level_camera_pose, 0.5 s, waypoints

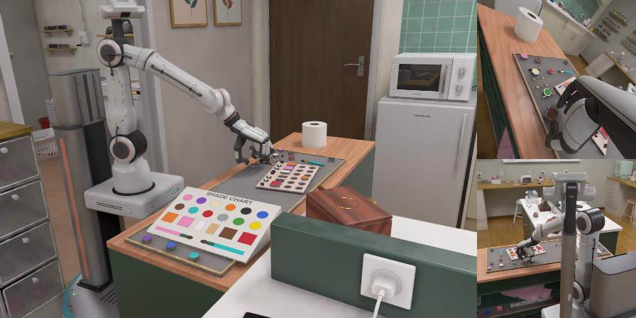R 44 511 1413, 0 100 0, 100 0 6, 21, tips 24 37 155, 24 96 156, 9 62 105, -14 57 94, -30 55 84. Base. Camera 535, -1 33 95, 100 4 0
R511628603500600500600500506021t500500500i500500500m500500500r500500500l500500500 B500500500

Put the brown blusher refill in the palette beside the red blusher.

R512632603500600500600500506016t501504500i500496501m500500499
